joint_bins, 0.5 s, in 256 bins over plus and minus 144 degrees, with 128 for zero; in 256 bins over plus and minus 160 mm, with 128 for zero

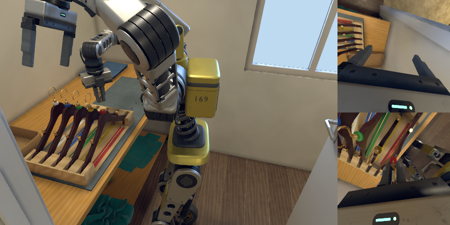R joints 97 23 -86 113 99 -94 -38, 345 -34 654, 0 -1 -100, -78 -62 1, 12. L joints 4 142 40 100 129 -110 22, 302 306 957, 19 35 -92, 12 92 37, 110. Torso joints 469. Base. Camera -26 798 1166, 8 -83 -56, -99 -10 0

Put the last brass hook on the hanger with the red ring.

128 127 126 128 127 130 128 0 128 128 128 128 128 128 128 255 128 128 128 128
